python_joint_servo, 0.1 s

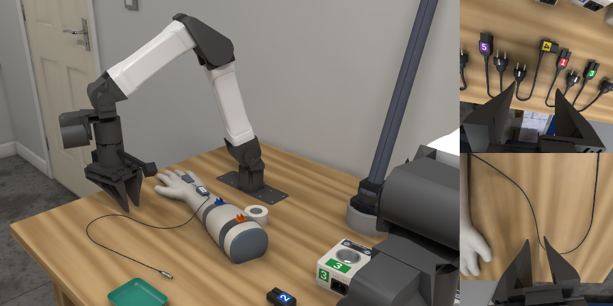R joints -21 16 105 59 90 56, 359 -377 37, -1 1 -100, 98 22 -1, 28. L joints 1 28 73 83 91 2, 398 294 110, -6 1 -100, -2 100 1, 75. Camera 805 419 543, -63 -67 -40, -73 69 -1
right.servo_j([-0.372, 0.285, 1.837, 1.032, 1.569, 0.976])
right.gripper.move(0.028)
left.servo_j([0.019, 0.490, 1.266, 1.442, 1.583, 0.043])
left.gripper.move(0.075)

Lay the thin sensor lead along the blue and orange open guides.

right.servo_j([-0.372, 0.284, 1.837, 1.026, 1.569, 0.986])
